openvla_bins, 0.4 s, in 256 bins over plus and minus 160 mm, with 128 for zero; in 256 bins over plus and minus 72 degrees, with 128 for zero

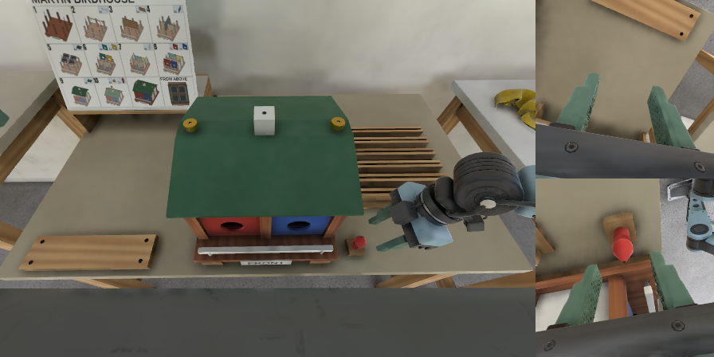R 241 118 486, -34 54 77, 2 82 -56, 50. L -411 -83 313, 0 57 82, -99 13 -9, 50. Base. Head 0 56. Camera 1315, 0 -57 -82

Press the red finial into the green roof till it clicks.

124 132 136 128 127 128 115 127 128 128 128 128 128 116 128 128 128 128 128
